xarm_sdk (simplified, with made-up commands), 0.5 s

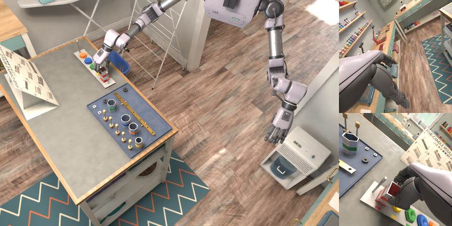R 486 -597 102, 1 2 -100, 91 -41 0, 34, tips 15 22 124, 23 72 125, 5 72 125, -12 43 56, -28 40 51. L 592 425 292, 0 0 -100, -100 0 0, 96, tips 15 12 123, 26 -105 124, 5 -106 125, -16 -106 122, -40 -102 103. Base. Camera 1398 146 1292, -55 -16 -82, -40 91 9
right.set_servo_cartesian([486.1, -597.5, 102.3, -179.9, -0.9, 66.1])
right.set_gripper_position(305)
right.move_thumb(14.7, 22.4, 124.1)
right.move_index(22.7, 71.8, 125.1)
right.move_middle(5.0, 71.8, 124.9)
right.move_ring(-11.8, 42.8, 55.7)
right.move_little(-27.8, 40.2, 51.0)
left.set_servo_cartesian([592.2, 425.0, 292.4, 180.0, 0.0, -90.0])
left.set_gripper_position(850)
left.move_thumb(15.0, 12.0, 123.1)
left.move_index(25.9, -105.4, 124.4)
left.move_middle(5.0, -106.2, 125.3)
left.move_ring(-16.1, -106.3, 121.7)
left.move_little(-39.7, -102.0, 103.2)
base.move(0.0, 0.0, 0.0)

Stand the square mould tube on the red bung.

right.set_servo_cartesian([486.7, -596.4, 86.2, -179.9, -0.9, 66.0])
right.set_gripper_position(176)
right.move_thumb(20.3, 62.2, 107.6)
right.move_index(20.7, 49.2, 118.2)
right.move_middle(5.0, 51.3, 117.0)
right.move_ring(-11.7, 42.9, 55.6)
right.move_little(-27.5, 40.3, 50.9)
left.set_servo_cartesian([592.3, 425.1, 292.5, 180.0, 0.0, -90.0])
base.move(0.0, 0.2, 0.0)
